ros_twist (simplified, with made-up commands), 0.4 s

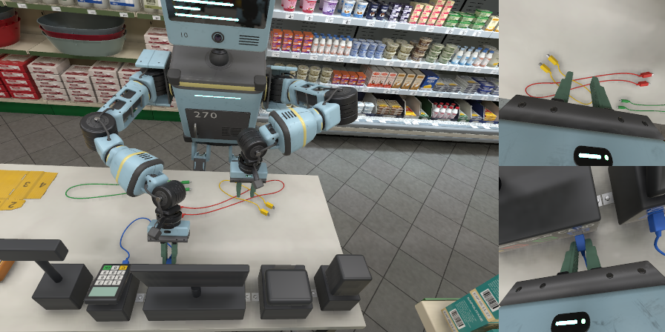R 665 -111 906, 49 0 -87, 0 -100 0, 15. L 473 111 1002, 1 -1 -100, 3 -100 1, 34. Base. Camera 1047 46 1665, -73 8 -68, 3 100 9

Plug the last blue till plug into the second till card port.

right_twist: {linear: {x: 0.034, y: 0.000, z: -0.002}, angular: {x: 0.00, y: 0.00, z: 0.00}}
right_gripper: {position: 0.000}
left_twist: {linear: {x: 0.000, y: 0.000, z: 0.000}, angular: {x: 0.00, y: 0.00, z: 0.00}}
left_gripper: {position: 0.034}
cmd_vel: {linear: {x: -0.001, y: 0.000}, angular: {z: -0.002}}
